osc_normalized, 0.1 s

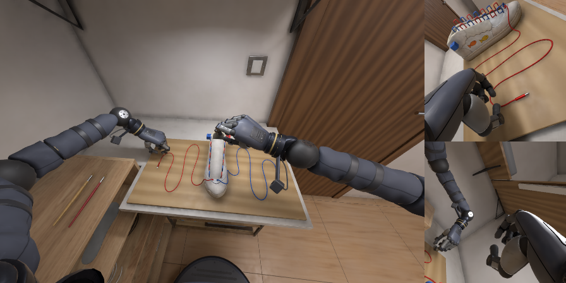R 460 8 1116, 51 70 -50, -8 62 78, 5, tips 17 32 106, 18 61 108, 6 44 74, -10 40 66, -21 39 60. L 544 284 906, 0 0 -100, -7 100 0, 6, tips 18 -32 107, 18 -61 108, 6 -43 75, -10 -41 66, -21 -39 60. Base. Camera 132 7 1411, 71 6 -70, 8 -100 0

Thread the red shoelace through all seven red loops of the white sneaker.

[0.027, -0.036, -0.067, 0.102, 0.296, -0.102, 0.89, 0.000, 0.000, 0.000, 0.000, 0.000, 0.000, 0.000, 0.000, 0.000, 0.000, 0.000, 0.000, 0.000, 0.000, 0.000, 0.000, 0.000, 0.000, 0.000, 0.000, 0.000, 0.89, 0.000, 0.000, 0.000, 0.000, 0.000, 0.000, 0.000, 0.000, 0.000, 0.000, 0.000, 0.000, 0.000, 0.000, 0.000, 0.000, 0.000, 0.000]
